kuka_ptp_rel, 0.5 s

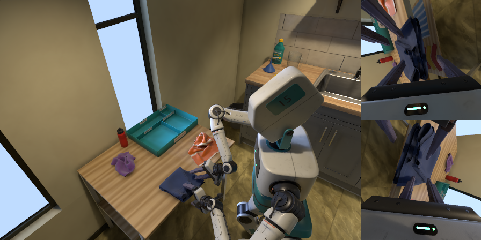R joints 101 3 -128 122 -138 92 53, 460 -68 58, 77 -16 -61, 60 -13 79, 40. L joints 49 46 -85 120 11 -42 -34, 475 33 5, 61 -53 -58, -45 38 -81, 110. Torso joints 331. Base. Camera 293 740 1132, 21 -76 -62, -97 -21 -7

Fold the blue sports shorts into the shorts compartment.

L: PTP_REL {A1 0.48, A2 0.01, A3 -0.02, A4 0.35, A5 0.60, A6 -0.45, A7 -0.18}
L: GRIP(41.2)
